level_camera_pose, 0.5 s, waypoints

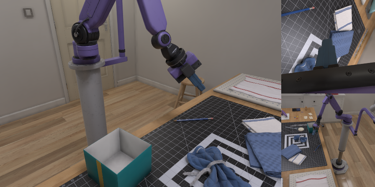R 206 245 596, 67 74 6, 74 -67 7, 0. Camera 434, -1 41 91, 100 1 0
R551561399567574506574433507000

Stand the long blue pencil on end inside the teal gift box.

R546570405567574506567442454038
